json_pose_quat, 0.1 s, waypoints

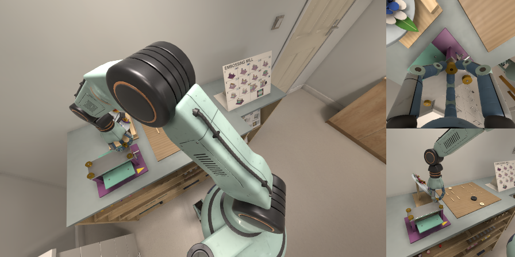R 447 333 135, -1 0 -100, -93 -37 1, 19, tips 0 -17 146, 17 9 146, -14 8 146. Base. Camera 33 176 691, 50 -27 -82, -47 -88 0
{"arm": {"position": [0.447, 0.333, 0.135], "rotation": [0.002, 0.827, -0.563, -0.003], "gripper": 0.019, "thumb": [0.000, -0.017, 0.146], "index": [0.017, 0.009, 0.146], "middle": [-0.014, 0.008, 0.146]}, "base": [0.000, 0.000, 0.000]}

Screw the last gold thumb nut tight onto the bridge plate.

{"arm": {"position": [0.447, 0.333, 0.133], "rotation": [-0.001, 0.825, -0.565, 0.001], "gripper": 0.004, "thumb": [0.000, -0.004, 0.140], "index": [-0.002, -0.001, 0.135], "middle": [0.003, 0.000, 0.137]}}
